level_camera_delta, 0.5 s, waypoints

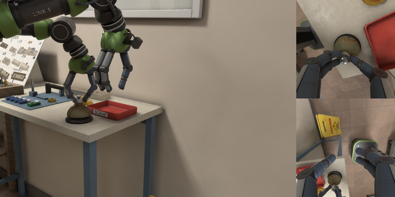R -86 142 713, -4 100 -6, -58 -7 -81, 45, tips 0 -31 146, 12 30 146, -12 30 146. L -231 234 918, -9 99 -4, 90 10 43, 21, tips 0 19 145, 12 -19 146, -12 -19 146. Base. Camera 1196, 1 24 97, 100 -4 0

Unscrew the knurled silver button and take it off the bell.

R500500500500500500501t500500499i500500500m500500500 L498503501500412500480t500475488i500520492m500520492 B500500500
